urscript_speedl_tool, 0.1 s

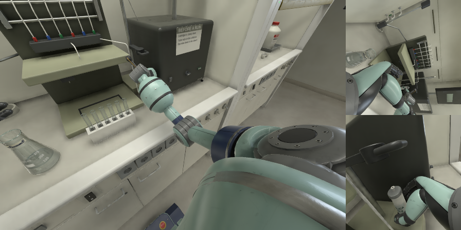R -164 361 711, -49 64 59, 77 0 64, 52, tips 15 13 124, 21 80 126, 4 80 125, -12 81 122. L -343 150 182, 62 -17 76, 66 -40 -63, 96, tips 15 12 123, 21 -106 124, 4 -106 125, -13 -107 122. Camera 501, 1 68 73, 100 -1 0

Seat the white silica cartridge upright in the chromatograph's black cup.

speedl(in_tool([-0.033, -0.002, -0.077, 0.00, 0.00, 0.00]), a=5) # right
rq_move(116) # right
set_thumb([0.000, 0.000, 0.000]) # right
set_index([0.000, 0.000, 0.000]) # right
set_middle([0.000, 0.000, 0.000]) # right
set_ring([0.000, 0.000, 0.000]) # right
speedl(in_tool([0.000, 0.000, 0.000, 0.00, 0.00, 0.00]), a=5) # left
rq_move(0) # left
set_thumb([0.000, 0.000, 0.000]) # left
set_index([0.000, 0.000, 0.000]) # left
set_middle([0.000, 0.000, 0.000]) # left
set_ring([0.000, 0.000, 0.000]) # left
